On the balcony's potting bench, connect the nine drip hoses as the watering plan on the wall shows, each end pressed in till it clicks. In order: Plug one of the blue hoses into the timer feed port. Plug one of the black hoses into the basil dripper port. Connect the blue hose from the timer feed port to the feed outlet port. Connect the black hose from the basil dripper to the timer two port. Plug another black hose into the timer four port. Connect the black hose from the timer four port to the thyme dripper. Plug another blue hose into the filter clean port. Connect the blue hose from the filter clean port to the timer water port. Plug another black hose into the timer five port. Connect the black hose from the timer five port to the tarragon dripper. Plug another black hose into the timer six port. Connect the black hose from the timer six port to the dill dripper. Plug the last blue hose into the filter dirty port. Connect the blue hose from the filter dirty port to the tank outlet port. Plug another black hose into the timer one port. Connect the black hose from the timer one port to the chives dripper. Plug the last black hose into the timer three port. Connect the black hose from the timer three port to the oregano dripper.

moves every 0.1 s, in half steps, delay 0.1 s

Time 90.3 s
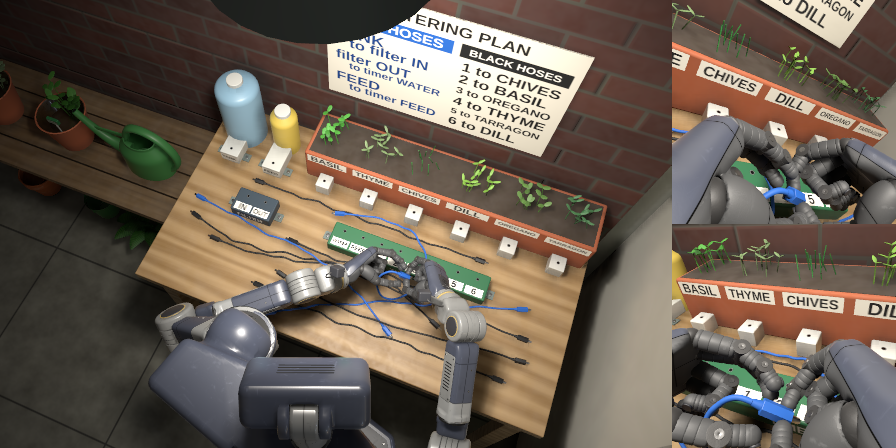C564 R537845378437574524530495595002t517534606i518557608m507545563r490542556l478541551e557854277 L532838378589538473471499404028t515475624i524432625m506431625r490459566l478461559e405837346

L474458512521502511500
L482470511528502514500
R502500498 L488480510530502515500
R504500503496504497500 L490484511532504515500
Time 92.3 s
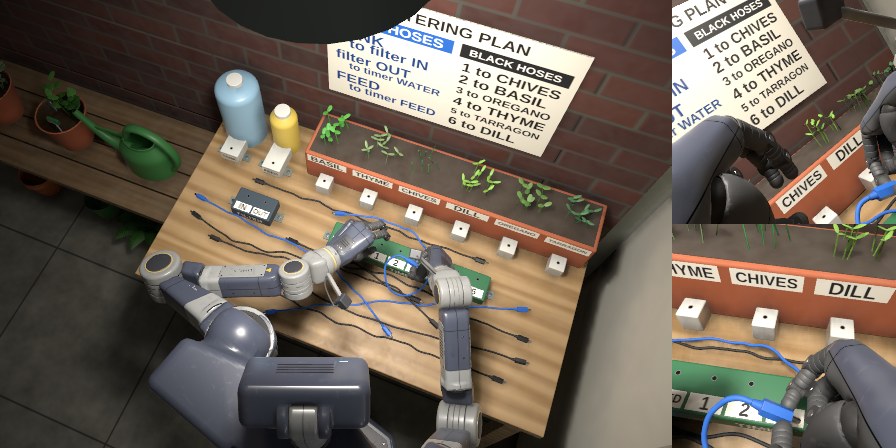C564 R543845385449585514552518583002t517534606i518557608m507545563r490542556l478541551e563844293 L523825390551578536443562446028t515475624i524432625m506431625r490459566l478461559e407819369

L551536471
L544532474e553542508
L536526479e542532504
L520514487e524518502
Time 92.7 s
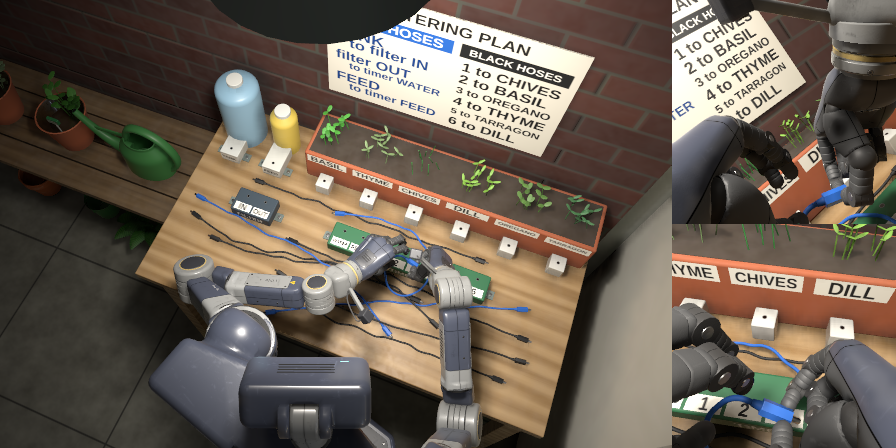C564 R543845385449585514552518583002t517534606i518557608m507545563r490542556l478541551e563844293 L533832386550579536442561446028t515475624i524432625m506431625r490459566l478461559e417827371

Le508504501
hold
hold
L506504501494498501500t500499500
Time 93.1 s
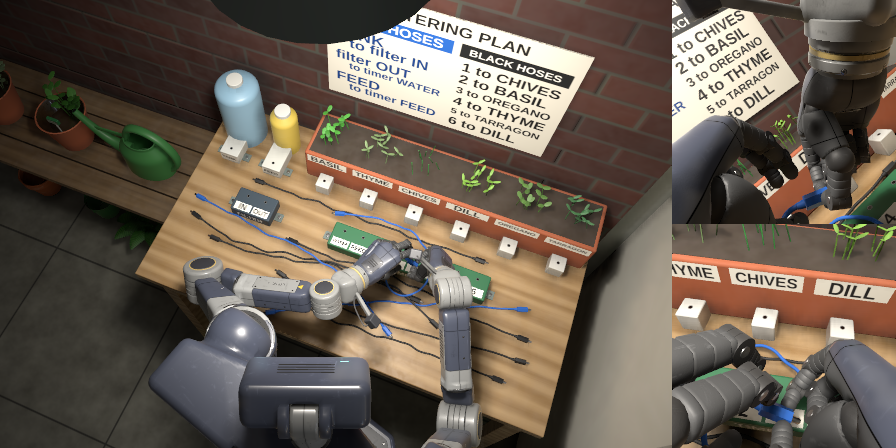C564 R543845385449585514552517583002t517534606i518557608m507545563r490542556l478541551e563844293 L535834385550579536442561446028t515475624i524432625m506431625r490459566l478461559e420829371

L512508502490494502500t500495499i500502500m500502499r500500499
L516514502488492502500t500497500m500503500r500501500
L516518504490494502500t500496500m500502500r500500499
L514518504t500501500r500500501
